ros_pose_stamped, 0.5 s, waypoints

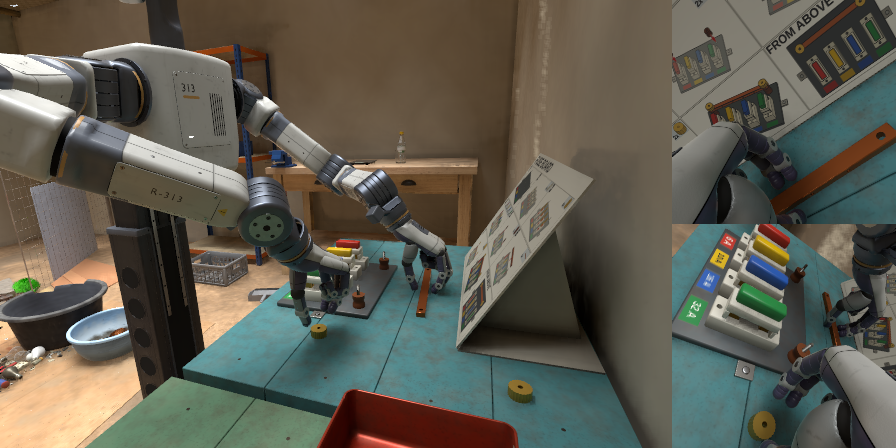R 479 -188 845, 0 0 -100, 28 96 0, 38, tips 15 20 124, 23 73 126, 6 73 125, -10 40 66, -21 39 59. L 620 34 815, 0 0 -100, -100 -9 0, 26, tips 15 -26 124, 24 -67 125, 6 -67 125, -10 -40 66, -22 -39 60. Base. Camera 734 -684 1138, -38 89 -25, 92 38 -5
right_pose: {position: {x: 0.4792, y: -0.1883, z: 0.8448}, orientation: {x: 0.143, y: 0.990, z: 0.002, w: 0.000}}
right_gripper: {position: 0.0381}
right_thumb: {thumb_x: 0.0149, thumb_y: 0.0202, thumb_z: 0.1241}
right_index: {index_x: 0.0235, index_y: 0.0733, index_z: 0.1257}
right_middle: {middle_x: 0.0061, middle_y: 0.0734, middle_z: 0.1251}
right_ring: {ring_x: -0.0096, ring_y: 0.0400, ring_z: 0.0655}
right_little: {little_x: -0.0214, little_y: 0.0388, little_z: 0.0594}
left_pose: {position: {x: 0.6202, y: 0.0342, z: 0.8148}, orientation: {x: 0.738, y: -0.675, z: -0.001, w: 0.001}}
left_gripper: {position: 0.0259}
left_thumb: {thumb_x: 0.0152, thumb_y: -0.0261, thumb_z: 0.1243}
left_index: {index_x: 0.0235, index_y: -0.0668, index_z: 0.1254}
left_middle: {middle_x: 0.0064, middle_y: -0.0672, middle_z: 0.1253}
left_ring: {ring_x: -0.0100, ring_y: -0.0401, ring_z: 0.0659}
left_little: {little_x: -0.0217, little_y: -0.0391, little_z: 0.0595}
base: {forward: 0.0000, left: 0.0000, turn_left: 0.000}

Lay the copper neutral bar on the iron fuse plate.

right_pose: {position: {x: 0.4792, y: -0.1883, z: 0.8447}, orientation: {x: 0.143, y: 0.990, z: 0.002, w: 0.000}}
right_thumb: {thumb_x: 0.0150, thumb_y: 0.0203, thumb_z: 0.1241}
right_middle: {middle_x: 0.0061, middle_y: 0.0731, middle_z: 0.1252}
right_ring: {ring_x: -0.0096, ring_y: 0.0400, ring_z: 0.0648}
right_little: {little_x: -0.0212, little_y: 0.0388, little_z: 0.0595}
left_pose: {position: {x: 0.6203, y: 0.0341, z: 0.8147}, orientation: {x: 0.741, y: -0.672, z: -0.001, w: 0.001}}
left_gripper: {position: 0.0111}
left_thumb: {thumb_x: 0.0152, thumb_y: -0.0335, thumb_z: 0.1244}
left_index: {index_x: 0.0236, index_y: -0.0573, index_z: 0.1256}
left_middle: {middle_x: 0.0064, middle_y: -0.0585, middle_z: 0.1253}
left_ring: {ring_x: -0.0101, ring_y: -0.0401, ring_z: 0.0659}
left_little: {little_x: -0.0215, little_y: -0.0391, little_z: 0.0596}
base: {forward: 0.0000, left: -0.0001, turn_left: 0.000}
